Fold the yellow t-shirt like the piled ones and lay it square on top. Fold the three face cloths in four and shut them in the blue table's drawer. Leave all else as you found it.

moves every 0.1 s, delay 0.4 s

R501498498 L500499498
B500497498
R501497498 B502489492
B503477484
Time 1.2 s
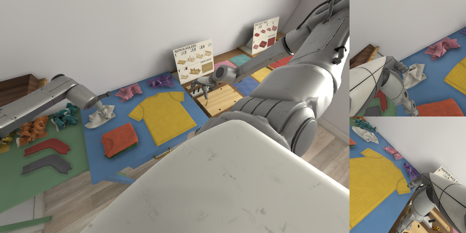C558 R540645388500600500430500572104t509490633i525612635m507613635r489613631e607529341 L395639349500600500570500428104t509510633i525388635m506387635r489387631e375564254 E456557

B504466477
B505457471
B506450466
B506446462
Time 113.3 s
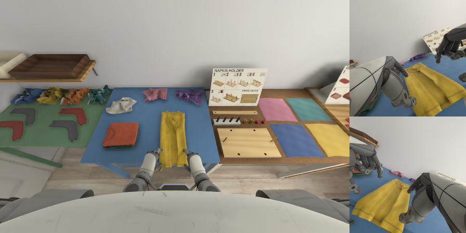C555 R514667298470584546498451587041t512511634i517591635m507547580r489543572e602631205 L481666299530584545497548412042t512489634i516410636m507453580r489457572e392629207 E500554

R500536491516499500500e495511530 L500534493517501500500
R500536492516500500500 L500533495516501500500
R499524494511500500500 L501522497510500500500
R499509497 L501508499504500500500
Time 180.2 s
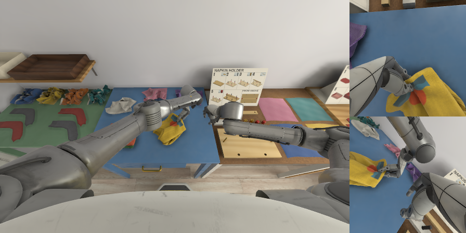C555 R550653354500600500466500594024t514523634i516578635m507547580r489543571e633588283 L507678369441566454448425459000t517459635i527446636m506445636r489448631e472594318 E500554

Lt503478492
Lt503478492
Lt503478492
Lt503478492
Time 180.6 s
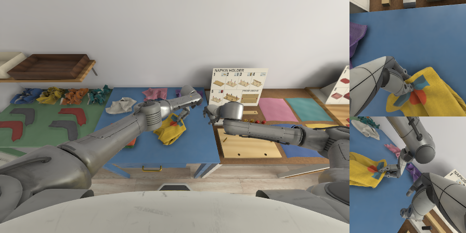C555 R551653354500600500466500594024t514523634i516578635m507547580r489543571e634588283 L507679369441567454448426458000t517459635i527446636m506445636r489448631e473594318 E500554

Lt502479492i495511495
L497497496501500499500t501486495i497505497m500502497r499497500
L496496495t501493498i498501499m500500499r500496500e483501506
L495496496t500501499i499495500m500495499r500491500e486497505
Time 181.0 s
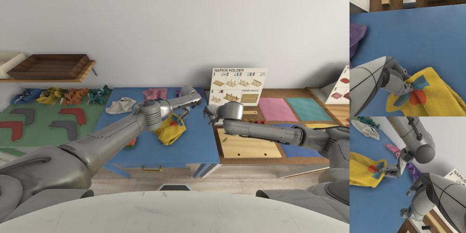C555 R551653354500600500466500594024t514523634i516578635m507547580r489543571e634588283 L507679369441567454448426458000t517459635i527446636m506445636r489448631e473594318 E500554

L496496497500500498500t500499499i499499499m500498499r500495500e492497504
L498496497t500502499i499496499m500495499r500494500e493498501
L499496497501500498500t500501500i499498499m500498500r500498500
L499496498502500498500t499504500i499495499m500496500r500495500
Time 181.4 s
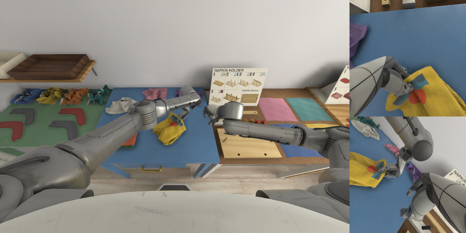C555 R551653354500600500466500594024t514523634i516578635m507547580r489543571e634588283 L506678368442568455447426458000t517458635i526443636m507443636r489445631e467595319 E500554

L501496500503500496500i500497500r500497500
L506495505505500494500t499505500i501495500m500495500r500494500
L511494508506500492500t500502500i501498501m500498500r500498500
L512494509506500491500t499505500i500495500m500495500r500495500
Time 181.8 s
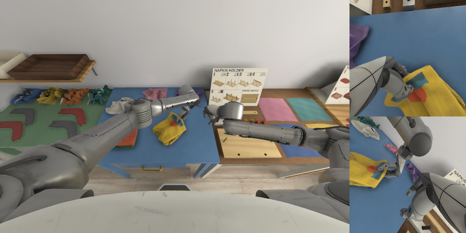C555 R551653354500600500466500594024t514523634i516578635m507547580r489543571e634588283 L506677368443570456445428457006t517460634i524439635m507438635r489439631e462595321 E500554

L508491507507500491500t500502500i500498500m500498500r500498500
L504485503509500489500t499505500i500495500m500495500r500495500
L500479499510499487500t500502500i500499500m500498500r500499500
L497474498510499487500t499505500i500496500m500495500r500496500
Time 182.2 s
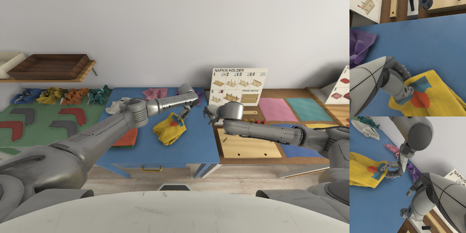C555 R551653354500600500466500594024t514523634i516578635m507547580r489543571e634588283 L510676371450578461439437452014t516464634i525434635m507434635r489434631e458596322 E500554

L495473498509499488500t500502500i500499500m500498500r500498500
L492475498508498490500t499505500i500495500m500495500r500495500
L487478498507497491500t500502500i500498500m500499500r500498500
L480483498506497493500t499505500i500495500m500496500r500495500
